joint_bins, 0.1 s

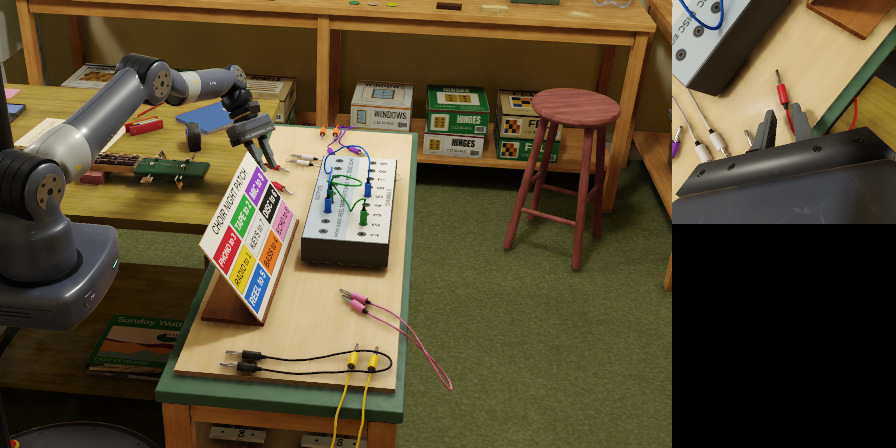R joints -70 81 22 -34 88 -69, 394 562 62, 47 -34 -82, -58 -81 0, 24. Torso joints 529. Base. Camera 772 -1329 998, -9 86 -49, 99 12 2

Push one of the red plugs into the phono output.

130 127 132 128 125 128 57 128 128 128 128
